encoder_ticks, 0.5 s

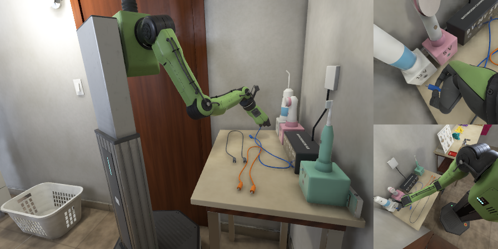R joints 9 20 89 -69 134, 568 -350 71, 77 20 -61, -23 -80 -56, 2, tips 18 34 106, 18 57 108, 7 44 66, -10 42 58. Torso joints 815. Base. Camera -378 -828 373, 61 74 -27, 75 -65 -9
2149,2275,3063,1264,3570,2,18,34,106,18,57,108,7,44,66,-10,42,58,815,0,0,2048

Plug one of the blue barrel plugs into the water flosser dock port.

2257,2227,2939,1118,3789,0,18,34,105,19,54,107,7,44,67,-10,42,58,814,0,0,2048
